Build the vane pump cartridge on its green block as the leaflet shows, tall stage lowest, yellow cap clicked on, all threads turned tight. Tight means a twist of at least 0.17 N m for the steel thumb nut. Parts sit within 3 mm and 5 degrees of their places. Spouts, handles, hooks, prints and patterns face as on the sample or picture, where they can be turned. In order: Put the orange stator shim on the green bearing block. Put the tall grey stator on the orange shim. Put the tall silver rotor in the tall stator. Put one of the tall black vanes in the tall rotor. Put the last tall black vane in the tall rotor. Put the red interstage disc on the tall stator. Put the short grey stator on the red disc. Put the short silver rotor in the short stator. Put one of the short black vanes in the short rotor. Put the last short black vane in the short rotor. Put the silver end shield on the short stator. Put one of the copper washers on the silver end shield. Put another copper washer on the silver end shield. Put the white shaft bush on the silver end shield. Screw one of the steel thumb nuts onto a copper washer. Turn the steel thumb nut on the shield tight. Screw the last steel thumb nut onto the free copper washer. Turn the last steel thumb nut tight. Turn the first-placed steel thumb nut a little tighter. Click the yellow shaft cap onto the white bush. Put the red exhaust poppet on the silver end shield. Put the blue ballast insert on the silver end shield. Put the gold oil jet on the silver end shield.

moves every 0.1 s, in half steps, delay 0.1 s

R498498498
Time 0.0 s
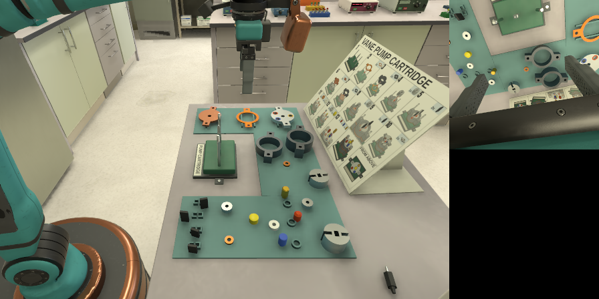C539 R510566391500600500501500600110

E499510
E497533
E494558
E493570
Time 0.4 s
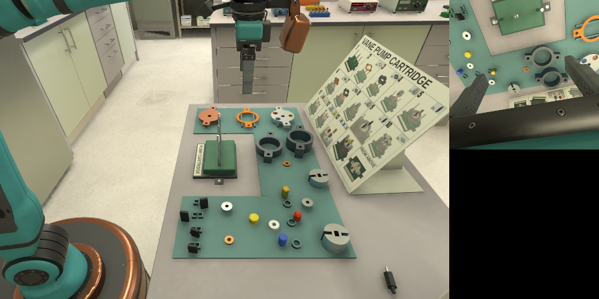C539 R510566391500600500501500600110

E494560
hold
hold
hold
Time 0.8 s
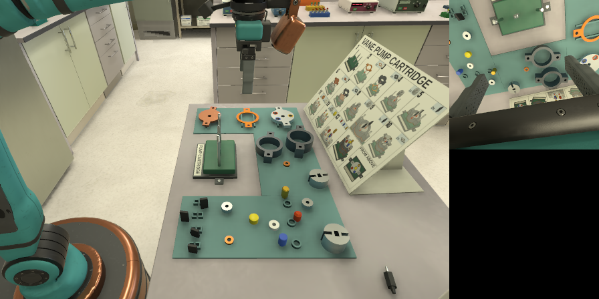C539 R510566391500600500501500600110

hold
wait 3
R498496508500494500460
R498496518500488502460
R500508538500476506460
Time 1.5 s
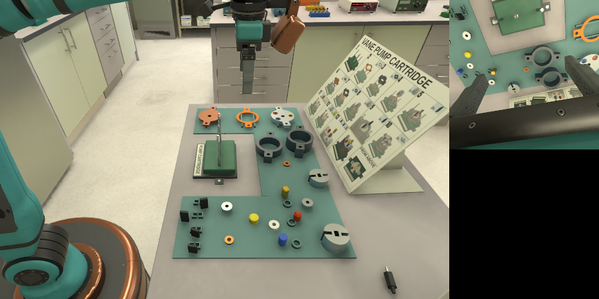C539 R510566391500600500500500600101

R501526554500464510460
R503540564499456512473
R503546569497454512500
R502546569496452511500
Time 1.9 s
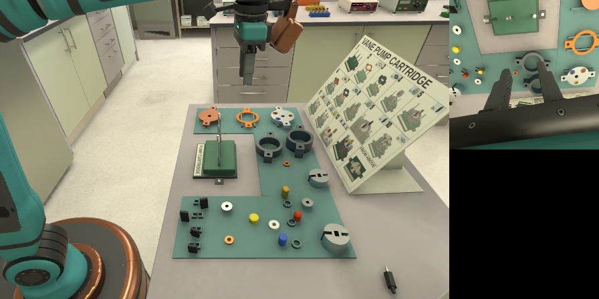C539 R511569399496600499483500599036

R503546571497452512500
R503546570496452511500
R503546568496452511500
R503548568495452511500
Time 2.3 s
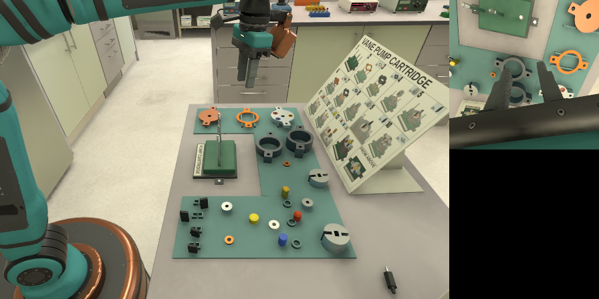C539 R512577411490599495457500590036

R503546568494452510500
R505548568493452510500
R505546569493452510500
R506546566491452508500
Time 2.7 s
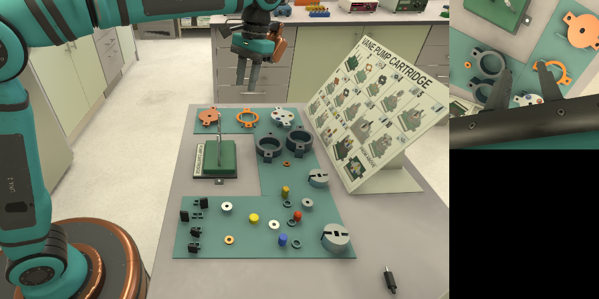C539 R512585422486598488434500575036

R505546568491452508500
R505546567490452506500
R508546567490452507500
R507546567489452505500
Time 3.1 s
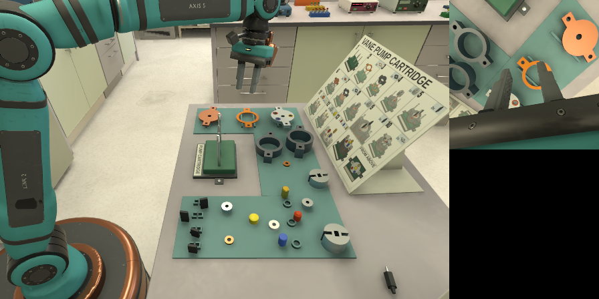C539 R514593433486597479416500554036

R507546567490452506500
R507546567489452505500
R509546567490452502500
R510548566490454501500
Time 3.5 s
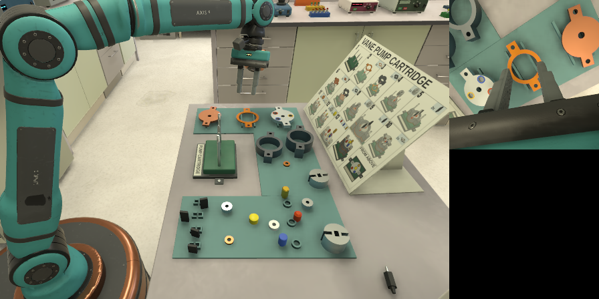C539 R515601445490595469404500529036

R509550564490456500500
R506554548492466501500
R503554530
R501538512498490500500
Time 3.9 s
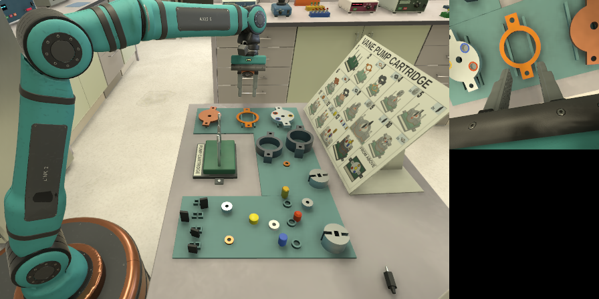C539 R517610455498592462400500505036

hold
hold
hold
hold
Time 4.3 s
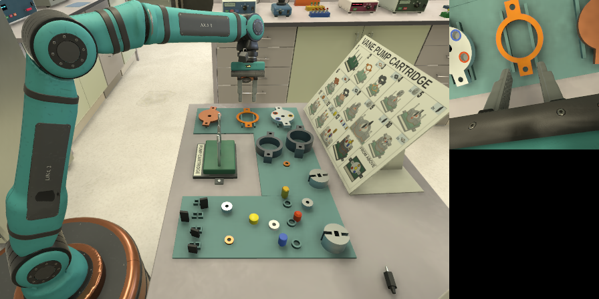C539 R517615457500592461400500501036

hold
hold
R496494496
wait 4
R500514498
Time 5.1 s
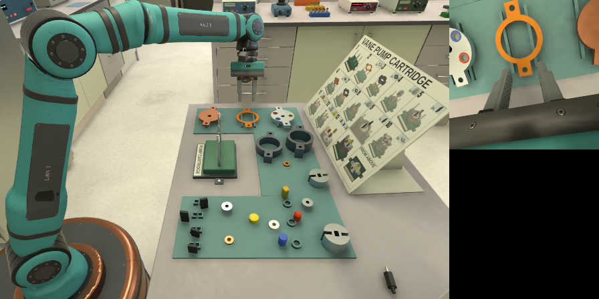C539 R517615457500592461400500501036

R500530500
R502542500
R500542500
R500528500
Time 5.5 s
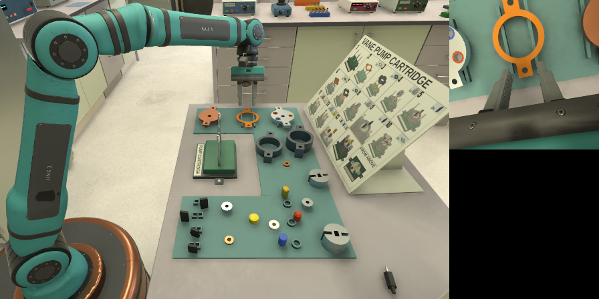C539 R518620457499592461400500501036

R498514498
hold
hold
hold
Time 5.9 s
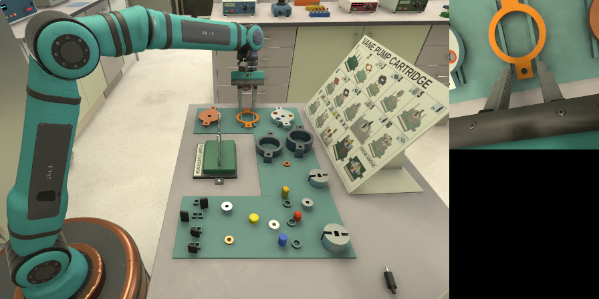C539 R518623457500592461400500501036

R498496498502502500480
hold
hold
R498498498500500500500
hold
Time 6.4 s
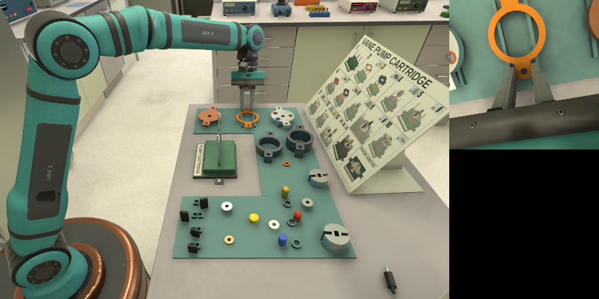C539 R518623457499592462400500501022

hold
R498496500500500500490
R498492500
R498476498
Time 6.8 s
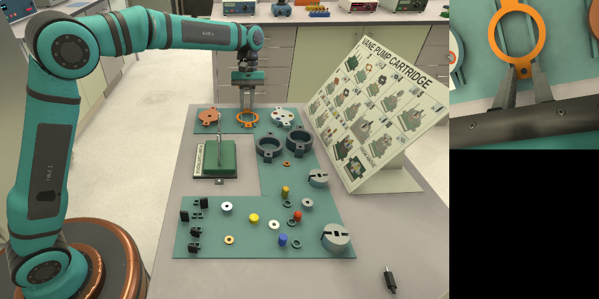C539 R518623457499592461400500501022

R498454494
R492428480
R481412460
R469406432
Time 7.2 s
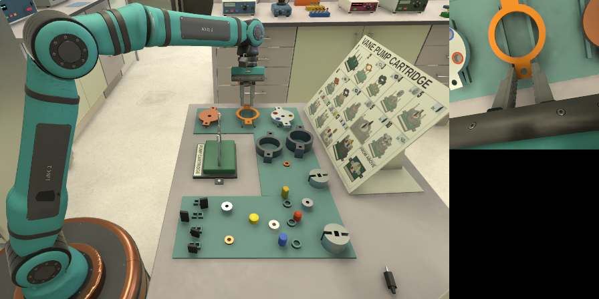C539 R517618456499592461400500501022

R459406409
R453406395
R451408387
R449408387
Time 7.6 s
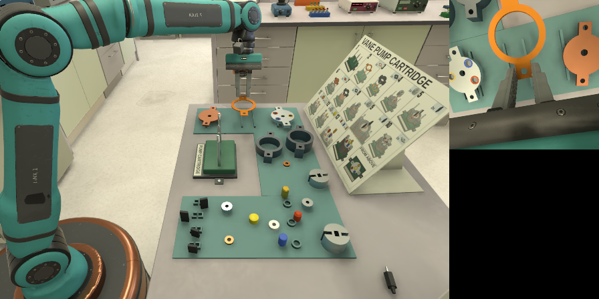C539 R512603444499592462400500501022

R448410387
R446414383
R446426381
R446460377
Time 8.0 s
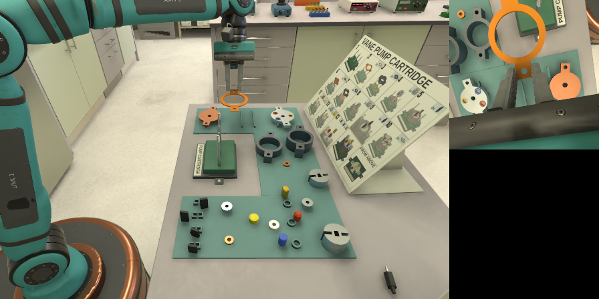C539 R504588425499592462400500501022

R446498383
R459530411
R475546446
R488538476
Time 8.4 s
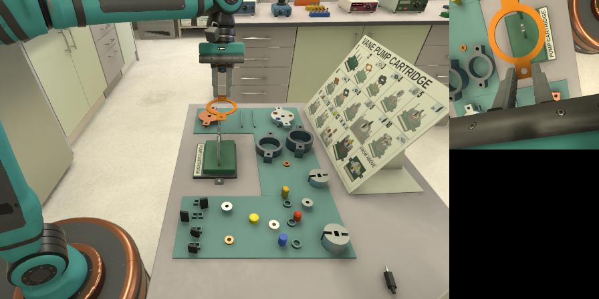C539 R496586407499592462400500501022

hold
R496506496
hold
hold
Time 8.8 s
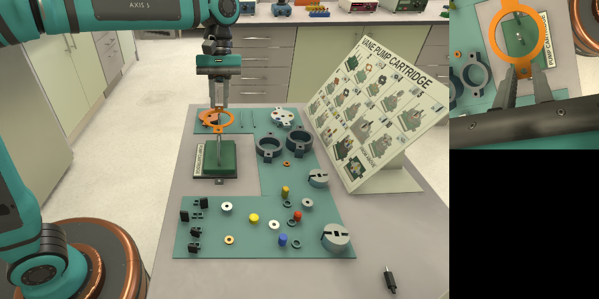C539 R494591404499592461400500501022

hold
R498508498498498500500
R498516498496498500500
R498522500
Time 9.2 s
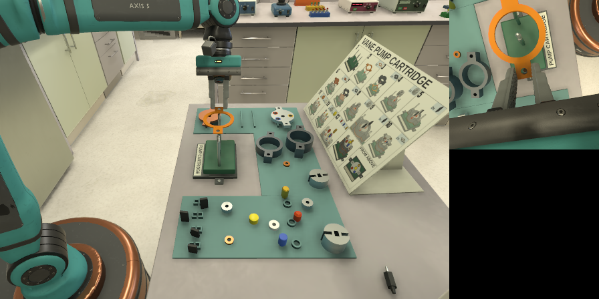C539 R494592404499592461400499501022

R498522500
R498528500
R498538498
R498556498
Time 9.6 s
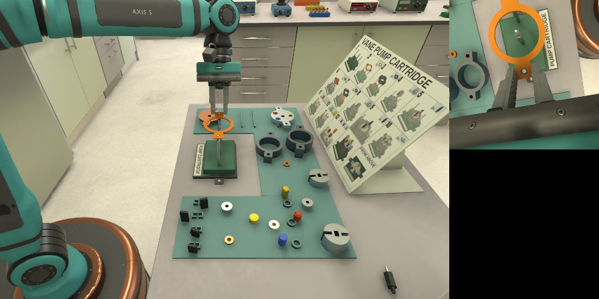C539 R494596404499591460400499501022

R498570498
R498582498
R498584498
R496576498
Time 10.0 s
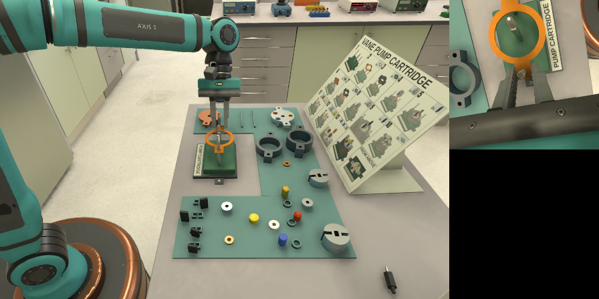C539 R494608404499591459400499501022

R498562498
R498538498
R498520498
hold
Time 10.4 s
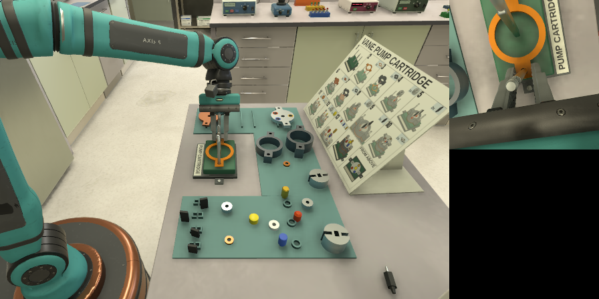C539 R494618404499591459400499501022

hold
hold
R498498498500500500510
R498498498500500500509
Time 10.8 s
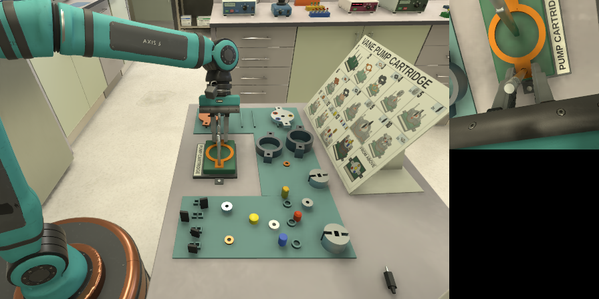C539 R494618404499591460400500501023

hold
hold
R498494498
R498478498
R498456498
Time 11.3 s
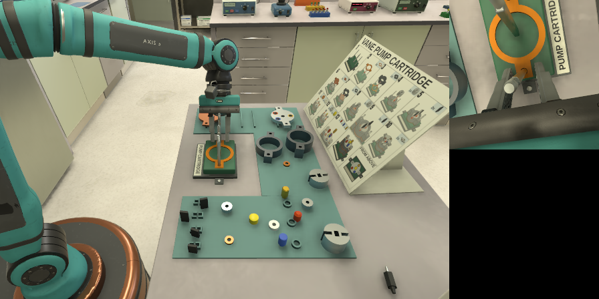C539 R494618404499591460400499501031

R498426498
R498404498
R498390498
R502386498500502500540
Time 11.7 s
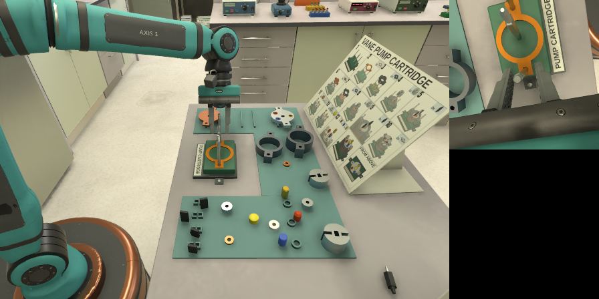C539 R494609404499591460400499500031

R518398500504506500540
R542420502508514500540
R574460503514524498529
R602496503520532497500
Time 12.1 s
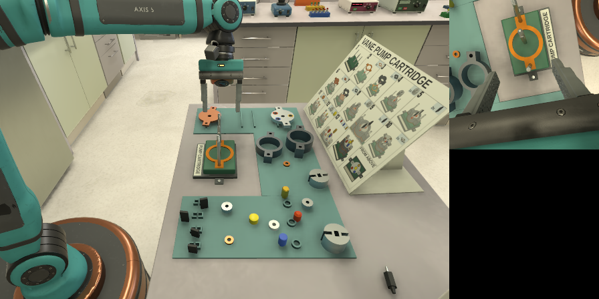C539 R497592404498592462400500503082

R619522504524538496500
R625534504526540495500
R627538504527540491500
R627538505526540490500
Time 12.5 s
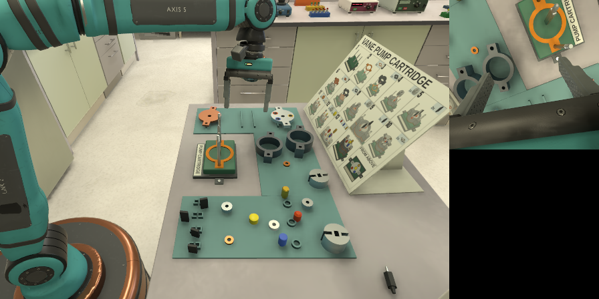C539 R515594405493596474403499523093

R629538506526540488500
R629538505523540487500
R626542505522538486500
R616544505521536488500
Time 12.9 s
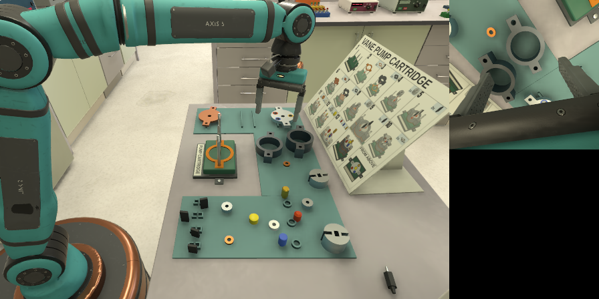C539 R536600407494599489410500544093

R586548502516526488500
R552550500509516492500
R522536500
hold
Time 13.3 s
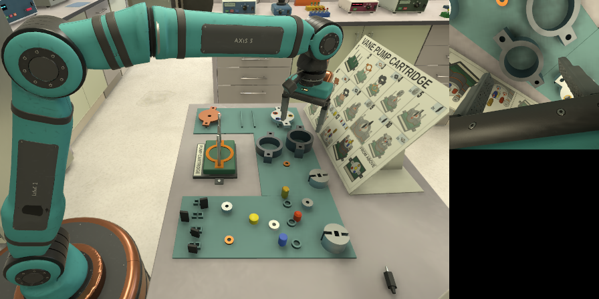C539 R552608407499600499419500559093

R502504499502500499500
hold
hold
hold
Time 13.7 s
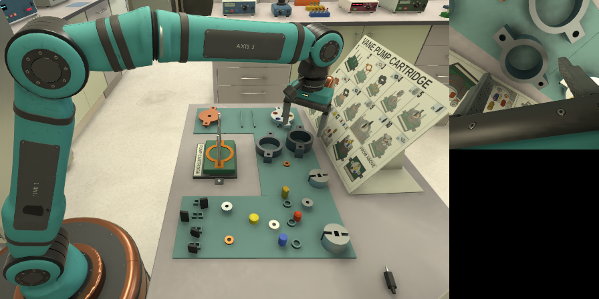C539 R553611407500600500420500559093

R498516497
R498534497
R498546497
R497546500
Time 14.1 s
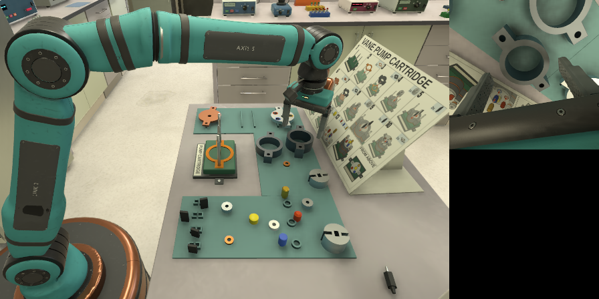C539 R553613407500600500419500559093

R497532500
hold
hold
hold
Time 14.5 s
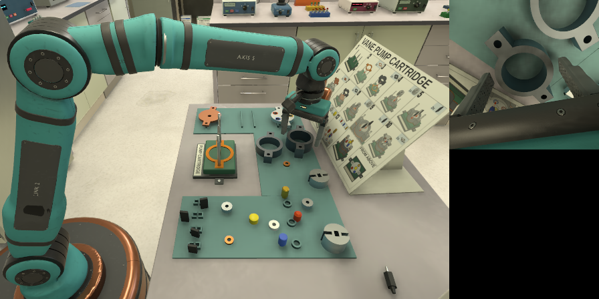C539 R553620407500600500419500559093

R499498498500500500478
hold
hold
hold
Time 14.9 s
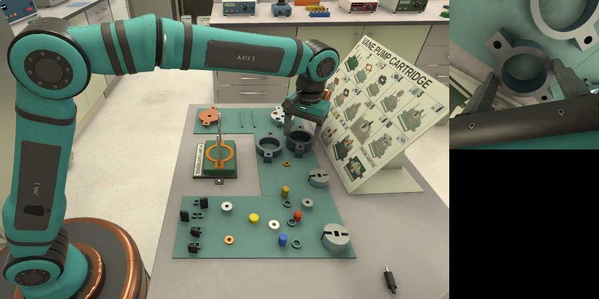C539 R553620407500600500419500559077

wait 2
R499478498500500500490
R495456496
R480428493
R455412486502496499500
